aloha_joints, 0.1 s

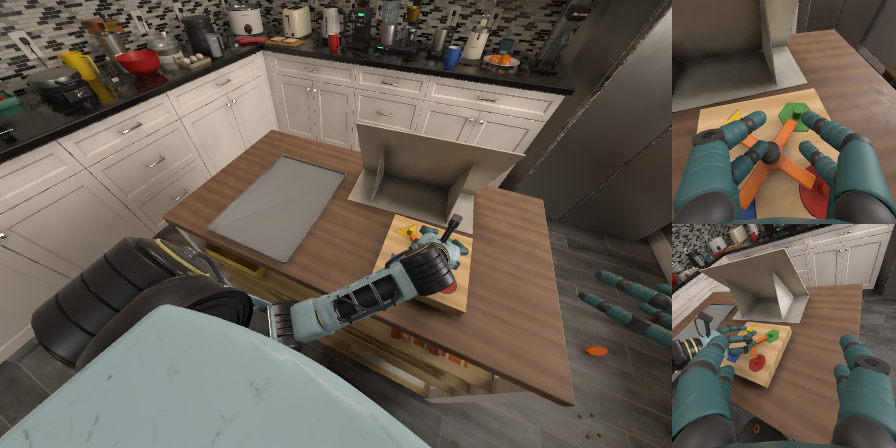R joints -15 60 26 133 -91 55 -87, 463 -240 1113, 64 60 -47, 53 -80 -29, 112, tips 19 -66 131, 19 66 131, -19 66 131, -19 -66 131. L joints 9 -3 -39 112 -26 -76 122, 522 8 966, 81 -6 -59, -7 -100 0, 35, tips 19 26 131, 19 -26 131, -19 -25 131, -19 25 131. Torso joints 739. Base. Head 35 51. Camera 115 42 1433, 51 36 -78, 57 -82 0
[0.164, -0.057, -0.688, 1.961, -0.457, -1.328, 2.134, 0.32, 0.019, 0.026, 0.131, 0.019, -0.026, 0.131, -0.019, -0.025, 0.131, -0.019, 0.025, 0.131, -0.268, 1.042, 0.450, 2.322, -1.596, 0.961, -1.524, 1.00, 0.019, -0.066, 0.131, 0.019, 0.066, 0.131, -0.019, 0.066, 0.131, -0.019, -0.066, 0.131, 0.739, 0.000, 0.000, 0.000, 0.612, 0.890]

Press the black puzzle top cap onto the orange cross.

[0.168, -0.056, -0.708, 1.935, -0.468, -1.315, 2.163, 0.32, 0.019, 0.026, 0.132, 0.019, -0.025, 0.132, -0.019, -0.025, 0.131, -0.019, 0.025, 0.131, -0.266, 1.044, 0.449, 2.322, -1.595, 0.961, -1.521, 1.00, 0.019, -0.066, 0.131, 0.019, 0.066, 0.131, -0.019, 0.066, 0.131, -0.019, -0.066, 0.131, 0.738, 0.000, 0.000, 0.000, 0.611, 0.890]
